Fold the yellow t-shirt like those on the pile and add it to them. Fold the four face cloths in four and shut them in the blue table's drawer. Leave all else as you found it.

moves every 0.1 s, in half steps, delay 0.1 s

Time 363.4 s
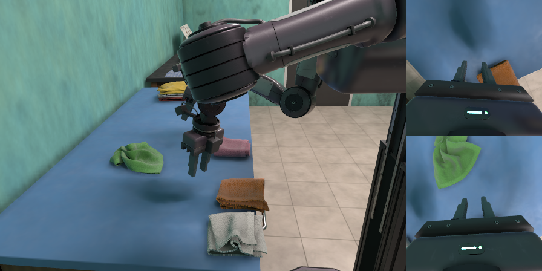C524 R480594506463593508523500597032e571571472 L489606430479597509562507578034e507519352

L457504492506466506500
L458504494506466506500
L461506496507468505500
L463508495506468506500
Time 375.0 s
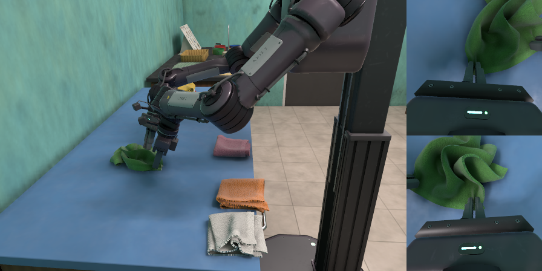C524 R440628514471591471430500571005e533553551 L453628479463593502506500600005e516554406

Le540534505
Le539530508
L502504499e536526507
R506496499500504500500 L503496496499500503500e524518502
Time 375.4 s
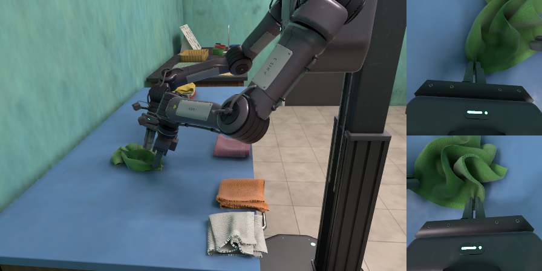C524 R440628514471591471430500571005e533553551 L453628479463593503506500600005e524561407

R508482498499508503500 L502484495500502504500
R509470495499510503500 L500470491500502504500
R509460495499510503500 L502462492500500504500
R510456494498512505500 L504460491501500506500
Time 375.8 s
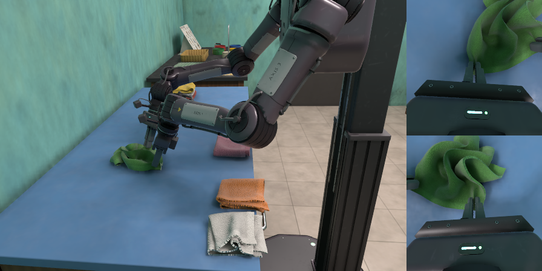C524 R441624513468591473434499575005e537556554 L453624478461592503507500600005e527563405

R512456493498514505500 L501458490501500506500
R514454492498514505500 L502456487500500504500
R515450489498516505500 L504452486501502506500
R516448487498516505500 L505450484499502507500
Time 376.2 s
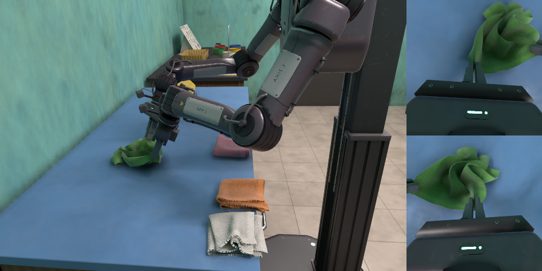C524 R443614512461589475442497582005e543558556 L454615475457590504507500600005e529564402

R518448488498516505500 L506450483499500507500
R522448486497518506500 L508448482501500506500
R523446485497518506500 L510448481501500506500
R525446484498518505500 L512448480499502507500
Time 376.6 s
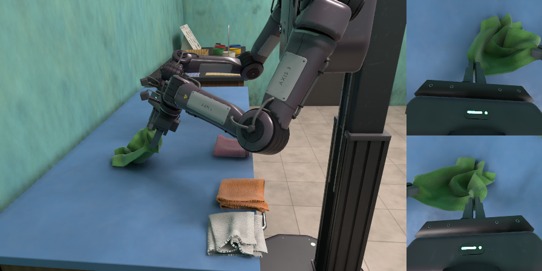C524 R447603509454586479454497589005e547561556 L455603472452588505508499600005e534566400

R526446481498518505500 L512448477499502507500
R528448480498518505500 L513448474500500509500
R529448479497520506500 L516448475500500509500
R531450478497520506500 L518448474499502507500
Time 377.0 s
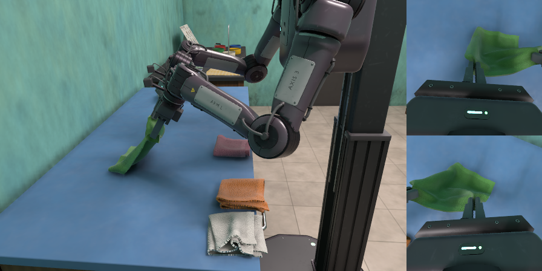C524 R453591505448584485467496594005e550564552 L457592467447585505509500600005e540568400

R533452477498518505500 L518450474499502507500
R535454476498518505500e512526427 L518452474499500507500
R534454474498518505500e527534400 L518454471501500506500
R535458476498518505500e537528406 L521456472501500506500
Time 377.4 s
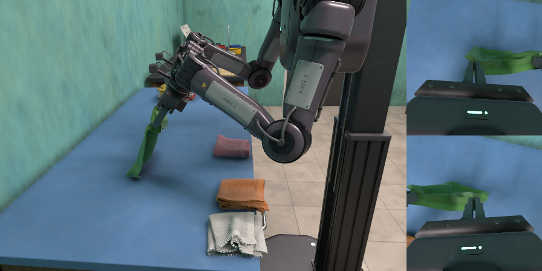C524 R460580500442581491481497598005e554569537 L461581461443582506510500599005e548571403

R536460478498518505500e538518440 L523458471499500507500
R536462478498518505500e528510475 L523462471499502507500
R534464479498518505500e517504497 L522464474499502507500
R533468481498516505500 L520466475499500507500
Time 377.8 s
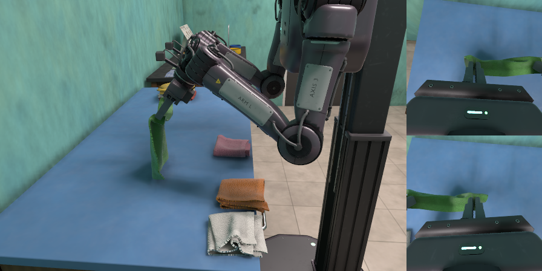C524 R467572495438578498495498600005e562572528 L466572455439579507511500599005e557573406

R533472481500514504500 L520468475501500506500
R530474481500512504500 L520472478500500504500
R528476480498512505500 L520474478500500504500
R525478484497512504500 L517476481500500504500
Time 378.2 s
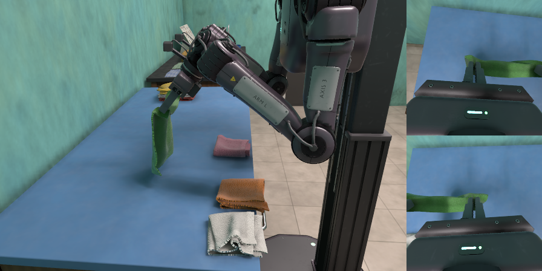C524 R474566491435576504505499600005e562572528 L470566449436576508512500599005e564574410

R523482487499510503500 L515480485500500504500
R514488492 L510488490
hold
hold
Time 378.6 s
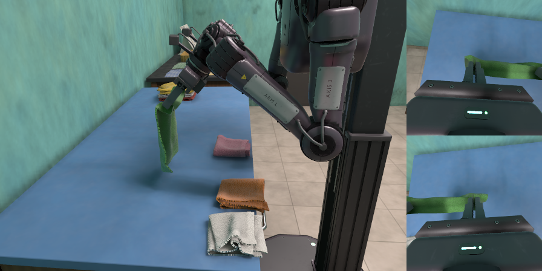C524 R477562489434575508511500599005e562572527 L472563446434575508512500599005e567574412

hold
L503498501
hold
hold
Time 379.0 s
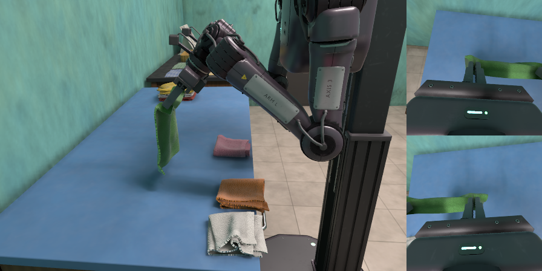C524 R477563489434575508511500599005e562572527 L472563446434575508512500599005e567574412

R505500502
hold
hold
hold
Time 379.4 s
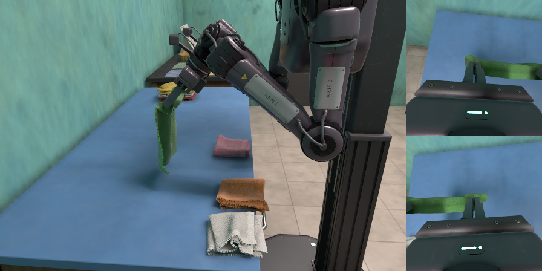C524 R478563489434575508511500599005e563572527 L472563446434575508512500599005e567574412

hold
hold
hold
hold
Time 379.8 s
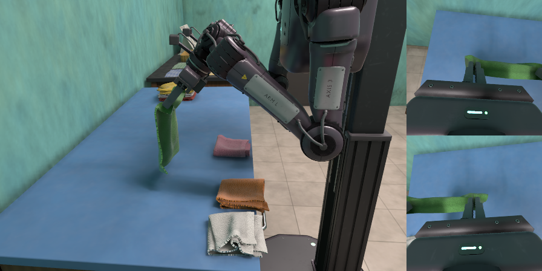C524 R478563489434575508511500599005e563572527 L472563446434575508512500599005e567574412

hold
hold
hold
hold
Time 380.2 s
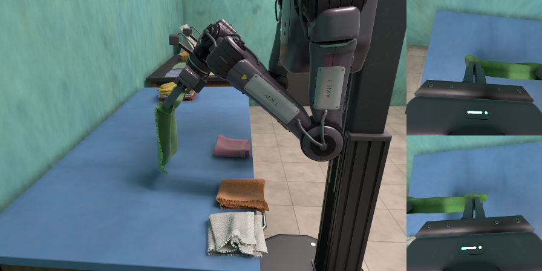C524 R478563489434575508511500599005e563572527 L472563446434575508512500599005e567574412

hold
hold
hold
hold
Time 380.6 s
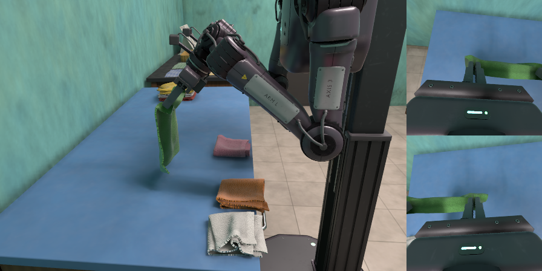C524 R478563489434575508511500599005e563572527 L472563446434575508512500599005e567574412

hold
hold
hold
hold
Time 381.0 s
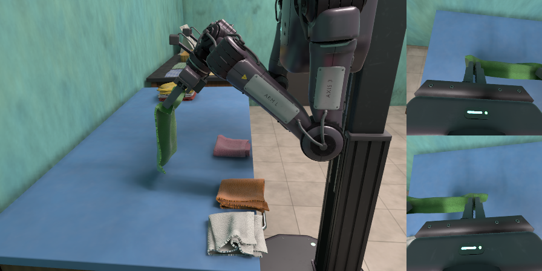C524 R478563489434575508511500599005e563572527 L472563446434575508512500599005e567574412

hold
hold
hold
hold
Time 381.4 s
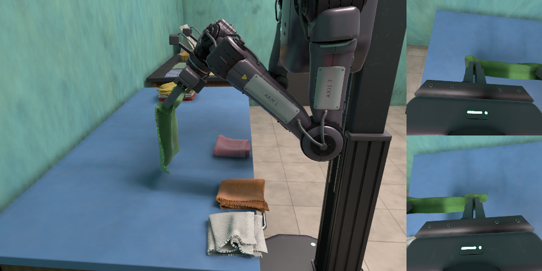C524 R478563489434575508511500599005e563572527 L472563446434575508512500599005e567574412

hold
hold
hold
hold
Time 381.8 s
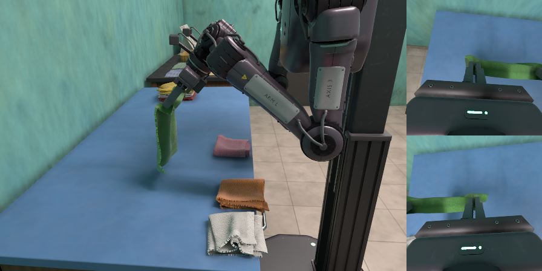C524 R478563489434575508511500599005e563572527 L472563446434575508512500599005e567574412

hold
hold
hold
hold
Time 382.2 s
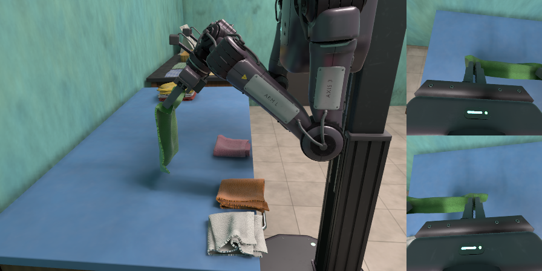C524 R478563489434575508511500599005e563572527 L472563446434575508512500599005e567574412

hold
hold
hold
hold
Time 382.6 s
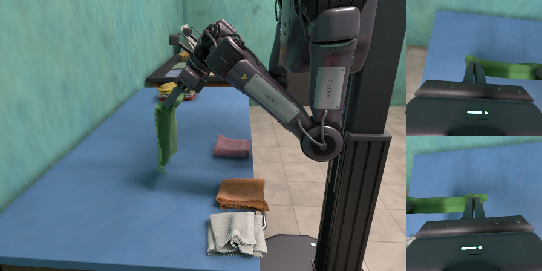C524 R478563489434575508511500599005e563572527 L472563446434575508512500599005e567574412

R509502500500502500500 L509502500
R515508498499502498500 L518506499
R521510497 L524510498499500498500e517500497
R523510496499500498500 L524512498498500497500e519500501
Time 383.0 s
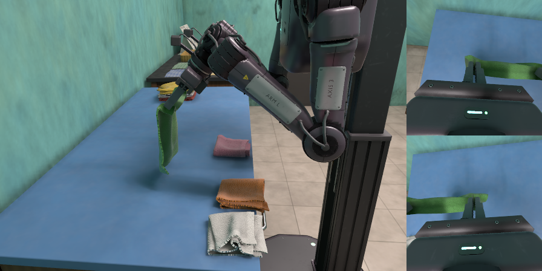C524 R479564488435576508512500599005e564573528 L474564446434575508512500599005e569574410

R522514499501500497500 L522514499500500496500
R521516500500500496500 L520516498
R515520498 L517520497500500496500
R512522498500500496500 L514524497
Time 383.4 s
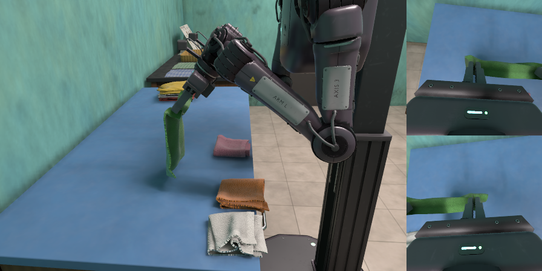C524 R484567488437577507512500599005e567573530 L479567446436576508512500599005e573574407

R505526502500500496500 L507528501500500496500
R498530501500500496500 L501530502
R492532502500500496500e492496514 L492530502498500497500
R488532502498500497500e489496513 L487534501499500494500
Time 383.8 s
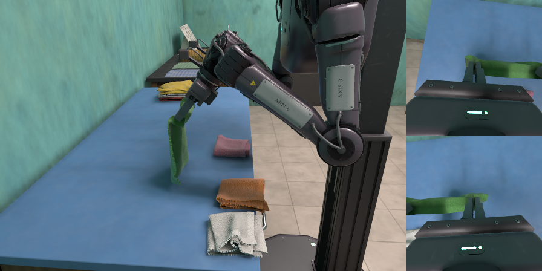C524 R484574488439579507511499599005e567573533 L479574446438578507512500599005e571572399

R483532503498502497500 L483532503
R481530504500502496500 L481530504500502496500
R479528503500500496500 L479528503
R477526504500500496500 L478526505500500496500
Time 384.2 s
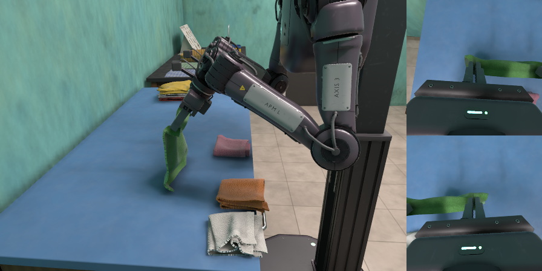C524 R480581488442581508512499599005e563572537 L475581446442581507512500599005e566572395

R477524504499500494500 L477524504499500494500
R477522504 L475522505500500496500
R477522504498500497500 L474520503498500497500
R475522505498500497500 L476522502500500496500
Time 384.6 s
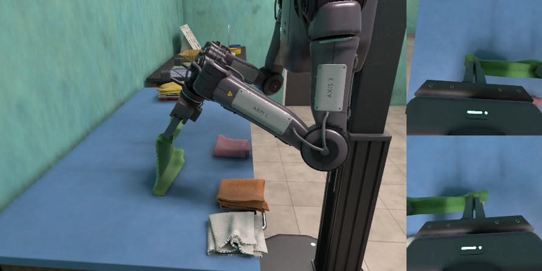C524 R474587489445583507512500599005e558570539 L469587447445583506512500599005e560572395

R475522505500500496500 L477522504500500496500
R477520504500500496500 L477522504500500496500
R478520501498500497500 L479520503
R480522502498500497500 L480520502499500498500
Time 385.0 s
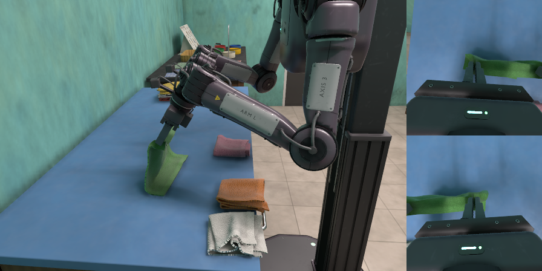C524 R468592490448585506512500599005e553568541 L463592447448585506512500599005e555571395

R481520504500500496500 L480520502498500497500
R481520504500500496500 L481520504500500496500
R483520503 L484520504500500496500
R484518504499500498500 L485518502
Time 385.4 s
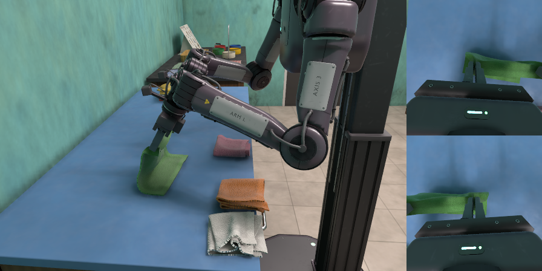C524 R463597490451587506512500599005e548566544 L459597448450587506512500599005e551570395

R486516503498500497500 L485516502501502497500e473492492
R488514502 L487514501501500497500e476494498
R489512501499500498500 L489514501499500498500
R490510503 L492512502499500498500
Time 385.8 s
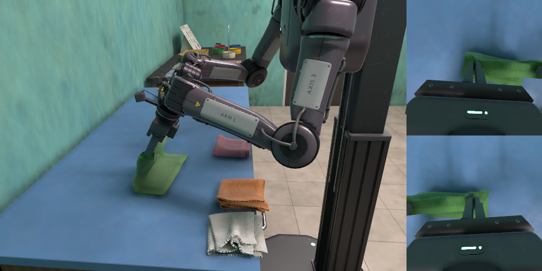C524 R460601491452588506512500599005e545564545 L455601448452588506512500599005e546569393

R496506500 L496504500
R500500500500500500500
R503498501
L503498501
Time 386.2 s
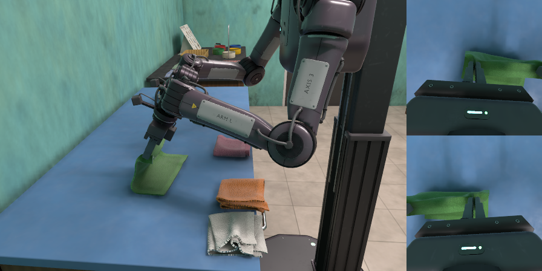C524 R458602491453588505512500599005e545563545 L454602448453588505512500599005e546568393

hold
hold
R503506501 L501506502499502498500
R505516502501502497500 L499516503
R506522503 L497520504499502498500
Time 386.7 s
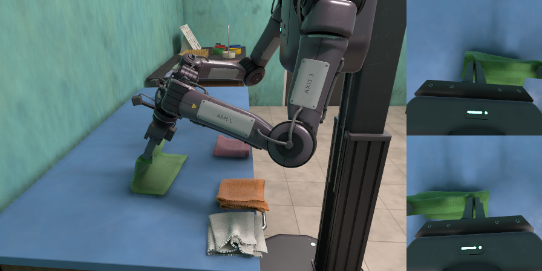C524 R459603491453588506512500599005e544563546 L454603449453588506512500599005e545568393

R506522503499502498500e491492509 L498524501499502498500
R508524502498504497500e491492509 L501526502501504497500
R510528501e497494506 L501526502500504496500
R512528500500502496500e498496505 L504526503
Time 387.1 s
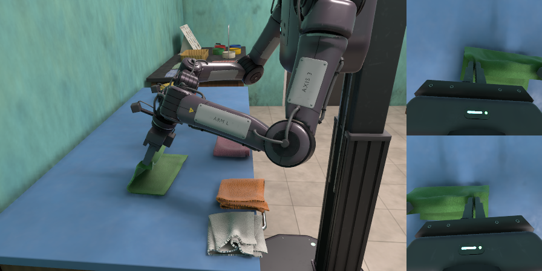C524 R460609491456589506515500599005e544562548 L453609449455589506514500599005e543567391

R514528501500504496500e499500503 L507528501499504498500
R518526499498504497500 L511528499500504496500
R521526500498504497500 L515526498500504496500
R522524499500504496500 L519524501500504496500
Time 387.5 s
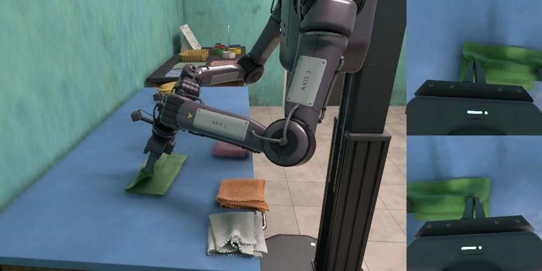C524 R463615491459591507517500599005e545562549 L454616449458591507517500599005e543566389

R525522495 L521522497
R527520494501502497500 L523520496498502497500
R525518495500504496500 L524518494498504497500
R525514495 L525516495501504497500
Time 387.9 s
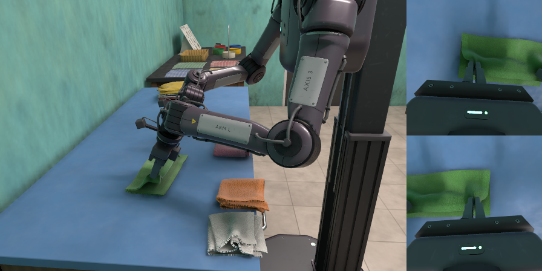C524 R468621490461592508519499598005e547563549 L459621448461592507519501598005e545566387

R525514495499502498500 L523514496501504497500
R521512497499502498500 L520510495
R517510497499502498500 L517508497499502498500
L511504499
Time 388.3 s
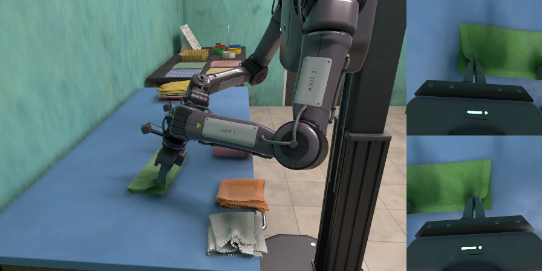C524 R472624489463593508521500598005e549564550 L463624447463592508521500598005e548566385

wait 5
L501498502
hold
hold
hold
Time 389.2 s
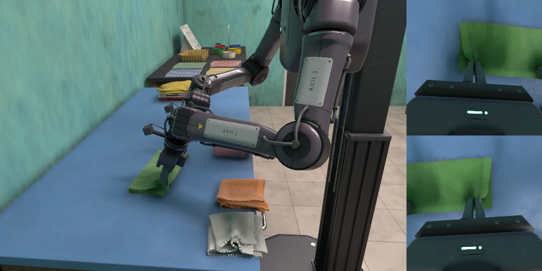C524 R473624489463593508521500598005e549564550 L464624447463593508522500598005e548566385

R509500504500500500513 L504498495500500500513
R514498508500500500527 L506498490500500500527
R511496512 L504498486
R507496517 L500496484
L500496491
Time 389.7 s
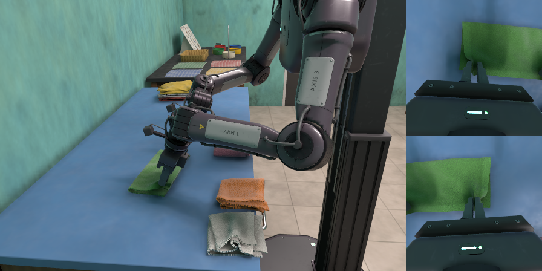C524 R475624491463593508521500598005e551564551 L464624445463593508522500598027e549566384

R502494503 L499496498
R501478506 L500492500
R502458512500502500500 L502484499
R505448522 L503480501
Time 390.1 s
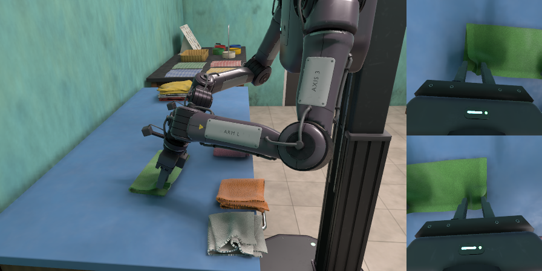C524 R475621493464593508521500598032e554566550 L464623444464593508522500598032e550566384

R508444535 L501478502
R508446551 L501476502
R508452564 L500472504
R510460575 L501472506499506498500
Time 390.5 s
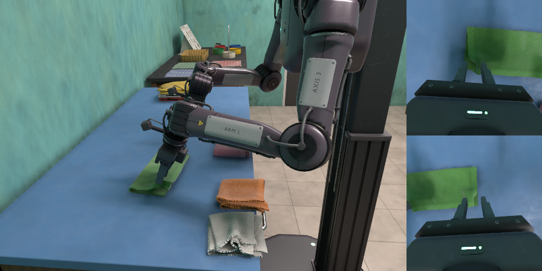C524 R476609501464593508522500598032e565572540 L464618444463593508522500598032e550568388

R512466583 L500472509499512498504e488508532
R513472589500502500500e545510454 L498472513499514498500
R512476592e538506458 L497472515499514498506
R512482592e522502458 L498476517499514498500
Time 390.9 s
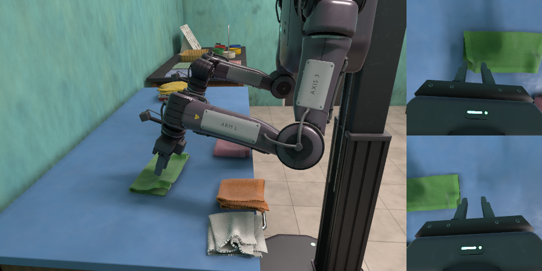C524 R479602520464593508522501597032e575574529 L463612447465593511530500595032e548570396

R514486591503502501500e511502462 L497478520499514498500e488508552
R512488587e498500464 L497480520499512498500e490510560
R510490584e488498466 L498484522499512498504e491506558
R511492577500502500500e485496474 L497486523499512498500e493502552
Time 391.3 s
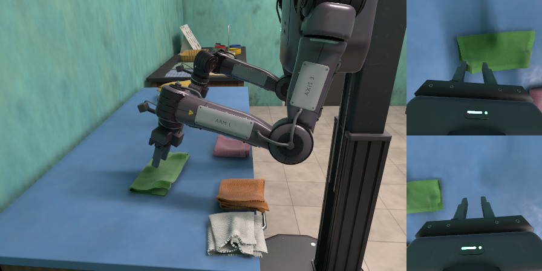C524 R481600540464593508523500597032e576574519 L462607451468594514540500592041e546571407

R509494566e486496483 L497490520499510498500e494500547
R507496537e499500498 L501494511e495500528
R504498511e518504511 Le496500509
Re525504516
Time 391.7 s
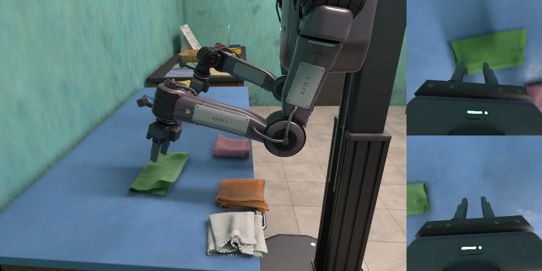C524 R483599551464593508524500597032e576573516 L462606454470594515545500589042e546571414

Re522502515
Re520502516
Re519502514
R501498502 L500498500
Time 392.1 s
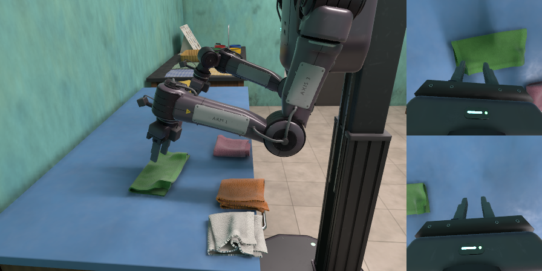C524 R483599551464593509524500597032e581574518 L462606454469594515545500589042e546572414

R504498519e503500501 L500496504500504500500
R506498536e491498491 L499496510500506500500
R507498528e487500493 L500496509500504500500e502500520
Re494500501 Le504502516
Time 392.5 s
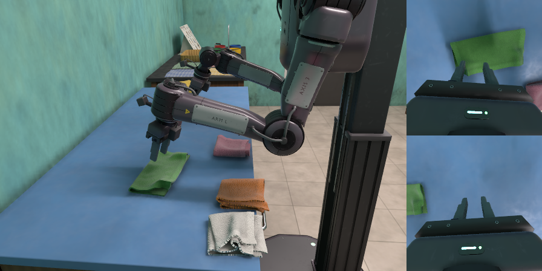C524 R483599556464593509524500597032e580574516 L461605456470594516547500588042e546571417

hold
hold
hold
hold
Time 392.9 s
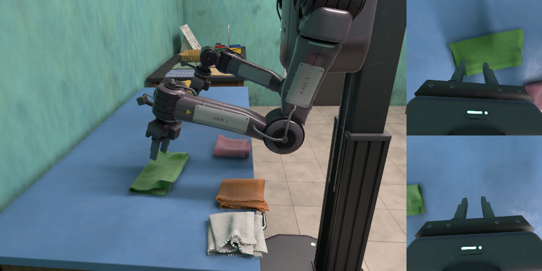C524 R483599556464593509524500597032e580574516 L461605456470594516548500588042e546572418

hold
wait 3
L500496509501504502500
L497490527504510503500
L495482549506514503500
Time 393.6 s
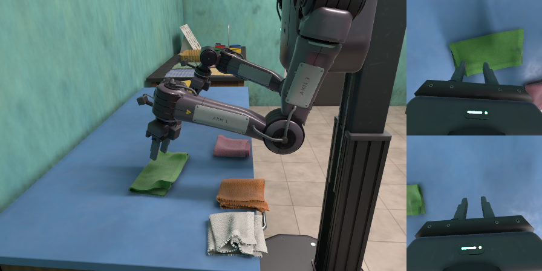C524 R483599556464593509524500597032e580574516 L461605457470594517550500587042e545571417

L496474571509520504500e469490506
L498470586510526506500e462486501
L503466599511532508500e455484502
L510464611513536507500e452480504
